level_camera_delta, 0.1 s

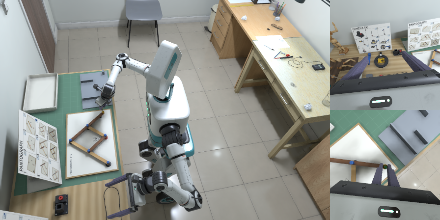R -323 1403 1100, -27 94 20, 59 0 81, 17. L -148 1132 369, -81 56 -15, -20 -4 98, 128. Base. Camera 1510, 7 78 62, 100 -8 0

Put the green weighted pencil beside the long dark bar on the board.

R500502500500500500483 L500500500 B500500500
